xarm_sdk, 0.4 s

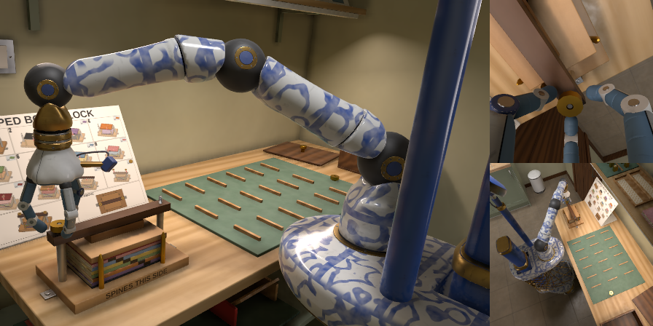R 440 483 142, 1 -1 -100, -48 88 -1, 41, tips 0 -28 147, 25 15 147, -25 14 147. Base. Camera -265 772 508, 64 -71 -31, -72 -69 8
arm.set_servo_cartesian([439.7, 482.5, 141.6, -179.2, 0.2, -151.4])
arm.set_gripper_position(246)
arm.move_thumb(0.0, -28.4, 146.8)
arm.move_index(25.0, 14.5, 147.1)
arm.move_middle(-24.6, 13.9, 146.7)
base.move(0.0, 0.0, 0.0)

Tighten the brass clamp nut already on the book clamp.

arm.set_servo_cartesian([440.0, 482.7, 141.9, -179.5, -0.5, -99.7])
arm.set_gripper_position(249)
arm.move_thumb(0.0, -28.8, 146.8)
arm.move_index(25.6, 14.6, 147.1)
arm.move_middle(-24.5, 14.0, 146.6)
base.move(0.1, 0.1, 0.0)
